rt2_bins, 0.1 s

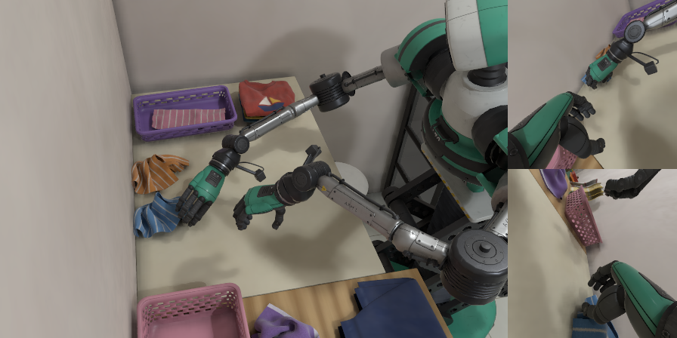R 728 -67 800, 60 12 -79, 31 88 37, 32, tips 15 23 124, 21 70 125, 4 70 125, -12 71 122, -28 73 109. L 574 69 906, 1 0 -100, -86 51 -1, 50, tips 15 -15 124, 21 -79 125, 4 -79 125, -13 -80 122, -28 -82 110. Base. Camera 739 776 1772, -15 -70 -69, -98 20 0

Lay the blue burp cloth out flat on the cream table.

0 131 128 124 128 128 128 171 128 128 128 128 128 128 128 128 128 128 128 128 128 128 128 128 128 128 128 128 128 124 128 128 128 128 128 128 128 128 128 128 128 128 128 128 128 128 128 128
